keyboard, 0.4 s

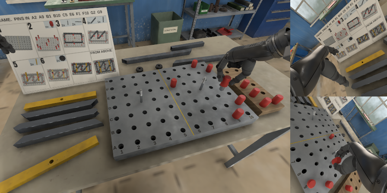R 274 300 346, 1 100 0, -71 1 70, 16, tips 15 32 123, 24 63 125, 6 62 125, -10 42 56, -22 42 50. L -388 207 318, 0 100 0, 29 0 -96, 96, tips 15 12 123, 23 -106 124, 6 -106 125, -10 -41 66, -22 -39 60. Base. Head 0 41. Camera 440, 0 74 67, 100 0 0

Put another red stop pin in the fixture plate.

R> a91 f1 s18 x15
